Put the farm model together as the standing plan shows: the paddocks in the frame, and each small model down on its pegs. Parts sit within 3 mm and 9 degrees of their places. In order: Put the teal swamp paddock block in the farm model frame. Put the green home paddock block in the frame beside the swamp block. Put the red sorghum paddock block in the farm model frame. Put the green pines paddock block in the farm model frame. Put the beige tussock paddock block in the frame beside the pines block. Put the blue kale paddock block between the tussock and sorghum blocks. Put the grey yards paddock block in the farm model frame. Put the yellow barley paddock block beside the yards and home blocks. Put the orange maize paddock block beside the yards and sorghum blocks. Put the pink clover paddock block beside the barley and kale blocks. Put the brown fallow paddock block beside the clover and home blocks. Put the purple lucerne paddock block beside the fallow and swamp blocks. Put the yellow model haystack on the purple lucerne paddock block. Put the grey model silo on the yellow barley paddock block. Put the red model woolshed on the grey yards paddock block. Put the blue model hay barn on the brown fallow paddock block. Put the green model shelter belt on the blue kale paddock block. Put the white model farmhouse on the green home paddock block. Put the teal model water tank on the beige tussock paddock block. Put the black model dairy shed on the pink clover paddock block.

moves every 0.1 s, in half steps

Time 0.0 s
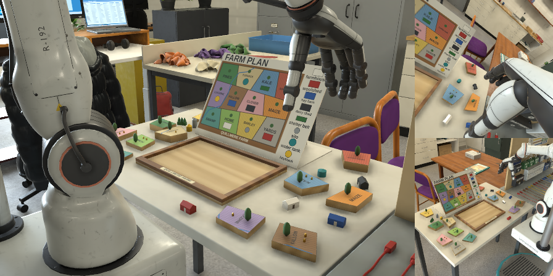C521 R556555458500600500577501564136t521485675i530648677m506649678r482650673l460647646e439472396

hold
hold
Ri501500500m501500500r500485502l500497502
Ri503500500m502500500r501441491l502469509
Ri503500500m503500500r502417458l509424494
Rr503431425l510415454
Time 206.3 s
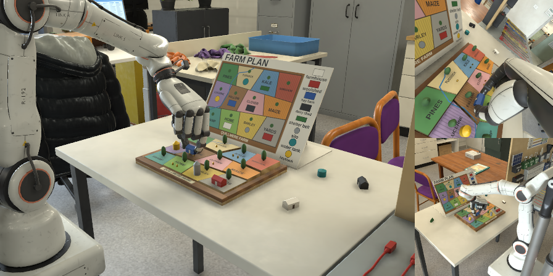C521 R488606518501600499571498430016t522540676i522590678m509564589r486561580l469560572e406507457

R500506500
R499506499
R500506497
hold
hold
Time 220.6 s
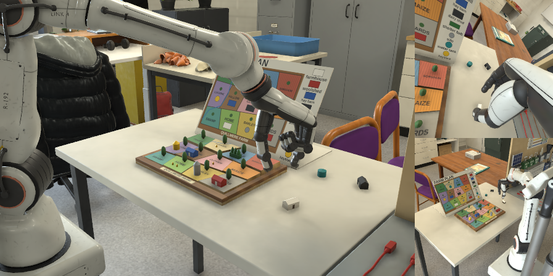C521 R543596466499600499595501531027t521532677i522601678m509562605r486558594l470556584e413507445

R523530455501470499500
R516548465500478500500
R507550479500488500500
R503538492
R499518499
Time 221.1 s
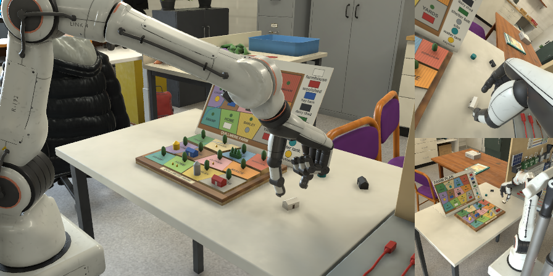C521 R548607456499600500587500550027t521532677i522601678m509562605r486558594l470556584e424510442

hold
hold
hold
hold
R499500501
hold
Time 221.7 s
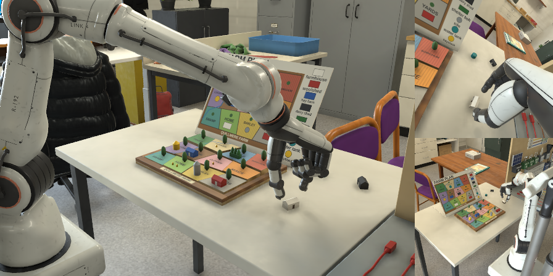C521 R547607456500600500587500550027t521532677i522601678m509562605r486558594l470556584e424510442

R499498501
hold
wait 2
R500516500t500498500i499501500
R500532500499500501500
R500536500t500499500
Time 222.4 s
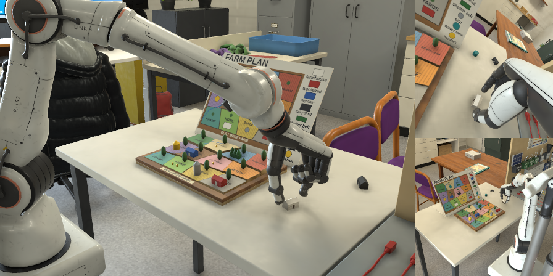C521 R548611456499600500587501550029t521531677i521602678m509562605r486558594l470556584e425510442

R500526500
R497514500
hold
hold
Rt500503500i500495500
Rt500505500i500493500
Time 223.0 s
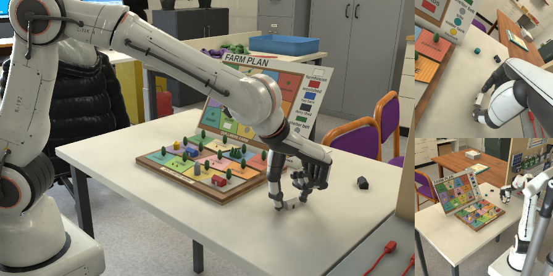C521 R548615456499600499587501550028t521532677i521601679m509562605r486558594l470556584e426511442

Rt500505500i500493499
Rt500504500i500493499
Rt500504500i500494500
Rt500504500
Rt500504500i500495500
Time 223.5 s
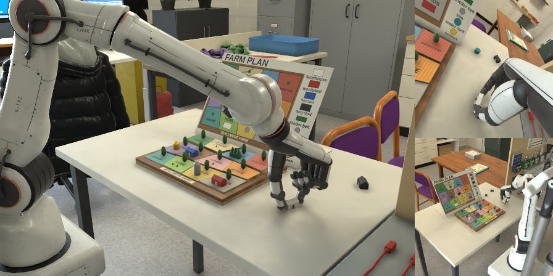C521 R548615456499600499587501550017t521538677i522592679m509562605r486558594l470556584e426511442

Rt500501499i500497499
Rt501505499i501494498m500500498r500500498l500500499
Rt501509498i501491497m500499495r500500496l500500496
R497494500t501510498i501491498r500500496l501501496
R497474500t501511498i501491498m500500495r500500496l501501496
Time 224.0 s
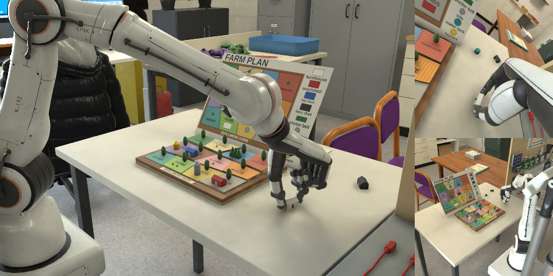C521 R547614456499600499587501550015t522539676i522589678m509561601r486557590l470557581e426511442

R499450501m500500495r500500496l501501497
R491426506500494500500r500500496l501501497
R480418514501486501500t500510498m500500496r500501496l500501497
R460434525501472501500m500500496r499501496l500501497
R443462536500458500500
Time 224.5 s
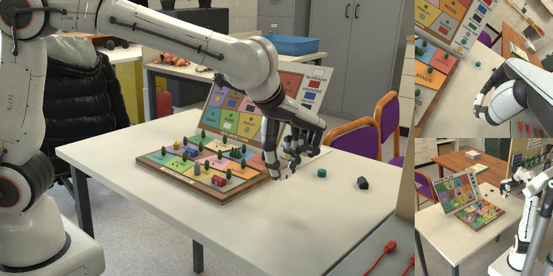C521 R541596460500600499578501563015t521539677i522590678m509561594r486558584l470558576e419508443

R435484542500452500500m500500496r499501496l500501497
R434494545501452501500
R434500545501452504500t501509498m500501497r500502497l500501498
R432502545501450504500
R433500543501452504500m500502499r500502499
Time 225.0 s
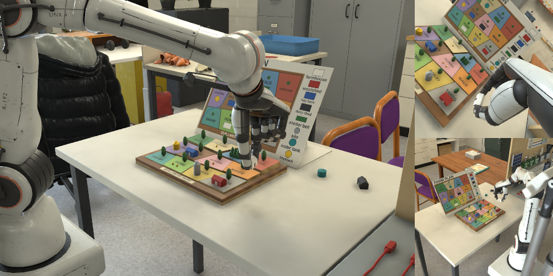C521 R524595472501600499542501591015t521539677i522590678m509562590r486560580l469560573e413507444

R433500543501452504500
R434500545501450504500
R436502543500450503500
R435502542501452504500
R433500543501452504500
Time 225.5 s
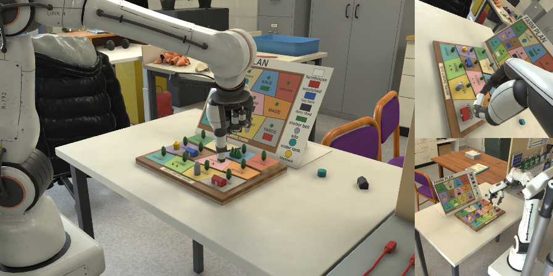C521 R506595483501600498498502600016t521539677i522590678m509564589r486561580l469560573e411507445

R433500543501450504500
R432500545501450504500
R434500545501452504500
R434502545500452503500
R435504542500452503500
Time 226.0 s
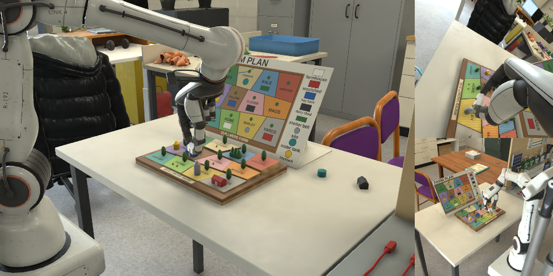C521 R488595495502600498453502588016t521539677i522590678m509564589r486561580l469560573e409507447

R435506542501452504500
R444520538501458504500
R456536529500468503500
R472540517500482503500
R489534506501492504500
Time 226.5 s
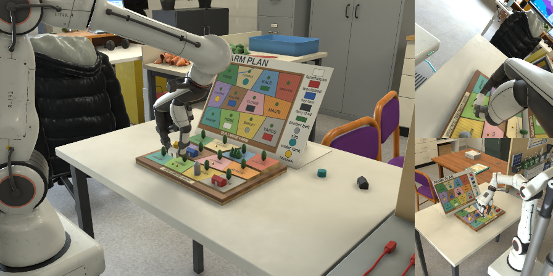C521 R476602503501600498429502571016t521539677i522590678m509564589r486561580l469560573e410507449

R497520500
hold
hold
R499508501499502501500
R500516503496502501500
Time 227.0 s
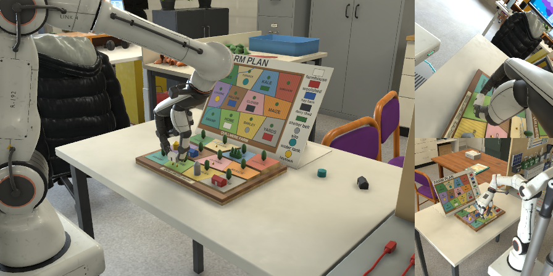C521 R476605503499600498430501571016t521539677i522590678m509564589r486561580l469560573e412507449

R501514501
R500508500
R499506499
R499506499
R499504499
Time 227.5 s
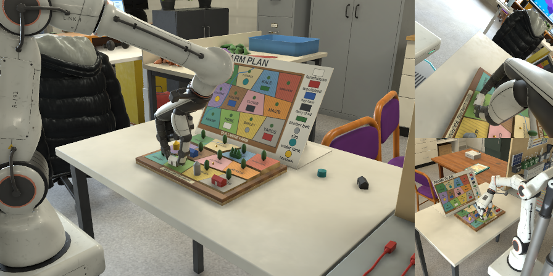C521 R476608503499600497430501571016t521539677i522590678m509564589r486561580l469560573e413507450

R500504500
R500504500
hold
hold
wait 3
R500498497t502510498
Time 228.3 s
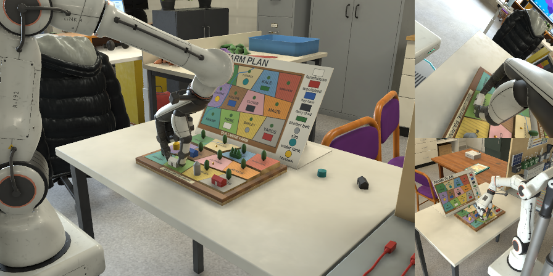C521 R476609503499600497430501571016t521539677i522590678m509564589r486561580l469560573e414508450

hold
hold
hold
R499502499t501505499i501495499
R499504499t499500500i500499500
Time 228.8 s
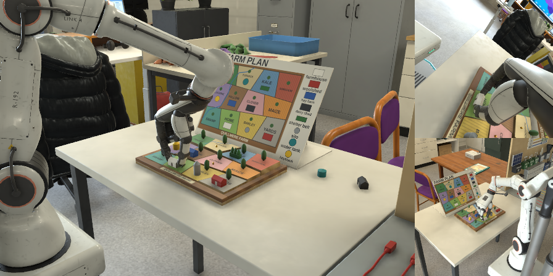C521 R476609503499600497430502571016t522539677i522590678m509564589r486561580l469560573e414507450

Rt500499500i500501500
Rt500498500i500502500
Rt500498500i500502500
Rt500497500i500503500
R500496500t500495500i500508500m500498504r500499502l501497503
R500492500t500497500m500496506r500497509l500498504
R499484499m499499512r500499507l501497508
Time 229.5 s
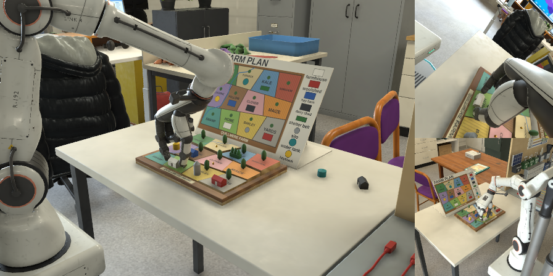C521 R476609503499600497430501571026t521533677i522599678m509561593r486559583l469557575e414507450

R499476499i499501500m499500509r500499504l500499505
R500470500m500501508r500500503
R504466499500502500500m500500503l501500502
R523458495500508500500m500501503r500500503l501500502
R547454491500518500500r500500503l501500502
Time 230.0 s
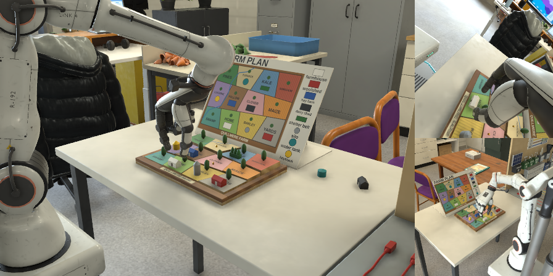C521 R478600502500600497431502573026t521533677i521600678m509561604r486558590l469556582e412507449

R574468487501530501500r500500503l500500502
R592486483500538500500l500500502
R599498481500540500500m500500501r500499502
R601500483501540499500l501499501
R602500481500542497500
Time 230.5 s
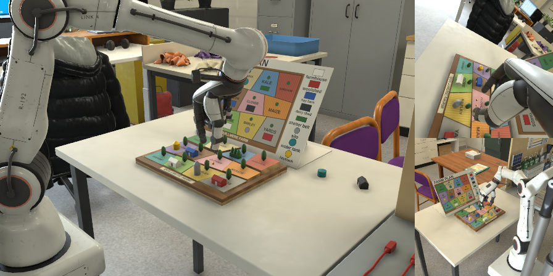C521 R503596499497600498460500591027t521533677i521600678m509561605r486557594l469556584e424510450

R601500480500542497500
R601500480501540496500
R599500481500540494500
R601500483500542494500
R601500483500542494500
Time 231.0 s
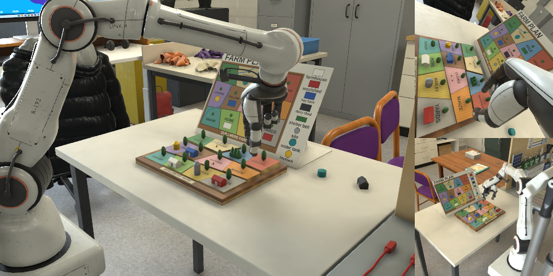C521 R530596494496600499497501600026t521533677i521600678m509561605r486557594l470555585e437515449

R601500488500542494500
R600498497500542494500
R602498507500540494500
R602500512500540494500
R600506517500542494500
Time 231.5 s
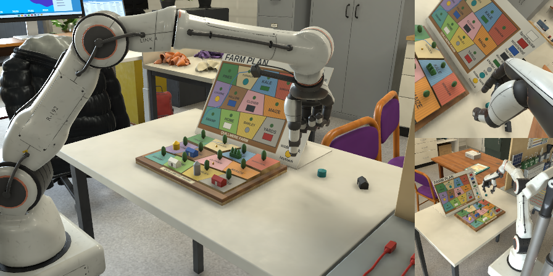C521 R559596494496600499536502593026t521533677i521600678m509561605r486557594l470555585e451524450

R595512517501540493500
R572532513501530493500
R548552509500520494500
R524552504500510494500
R507536501500504494500
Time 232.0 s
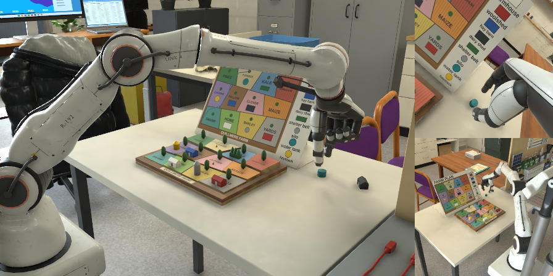C521 R576606497497600500557502582026t521533677i521600678m509561605r486557594l470555585e461532452

R499518501
hold
hold
hold
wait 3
R497496500
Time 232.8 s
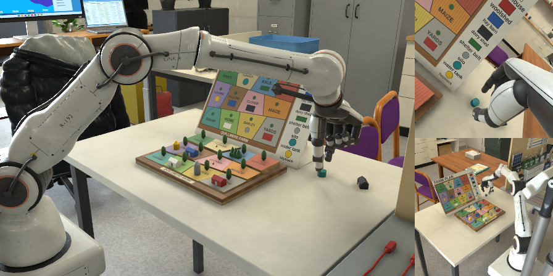C521 R576609497499600500558501582026t521533677i521600678m509561605r486557594l470555585e460531452

hold
hold
hold
R497514500t500502499i500496499
R496528501499500499500t500510498i501489498m500500498r500500498l500501498
R496530501t500502500i500496500m500501500r499500500l500501500
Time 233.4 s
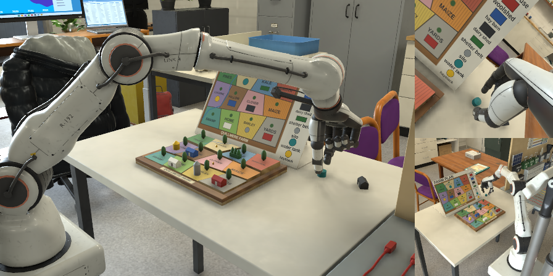C521 R576612497499600499558501582021t522536676i522596678m509561605r486557593l470555584e460531453

R497522500t500509498i501491498m500500498r500500498l500500498
Rt500497501i500503501m500500502r500500501l500500501
R499502499i499503501
Ri499505501
hold
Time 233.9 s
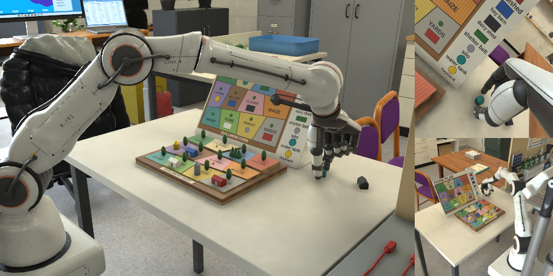C521 R576615497500600499558501582021t521537676i522596678m509561606r486557594l469556584e460532453

R497498500t500503500i500496500
Rt500505500i500495500
Rt500505500i500495500
Rt500504500i500494500
Rt500504500i500495500
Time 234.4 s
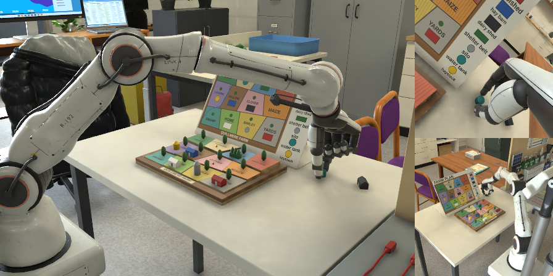C521 R576615497500600499558501582012t522542676i522589678m509562606r486557594l469556584e460532453

Ri501494500
Rt500504500i501494500
Rt500504500i501494500
Rt500503499i500497499m500500499
Rt500506498i500494497m500500496r500500497l501500497
